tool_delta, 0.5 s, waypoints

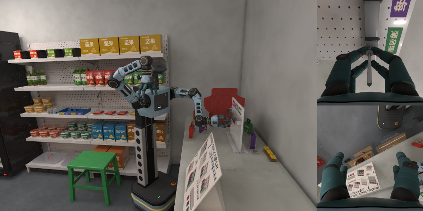R -80 239 1224, 0 100 0, 64 0 77, 112, tips 19 -66 131, 19 66 131, -19 66 131, -19 -66 131. L 508 480 1322, 98 -2 -18, -2 -100 0, 3, tips 19 8 130, 19 -11 131, -19 -7 130, -19 8 130. Base. Camera 701, -1 25 97, 100 4 0

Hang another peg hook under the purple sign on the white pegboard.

R500500500500500500500 L500500500500500500522t500512501i500491500m500488501r500512501 B500500500
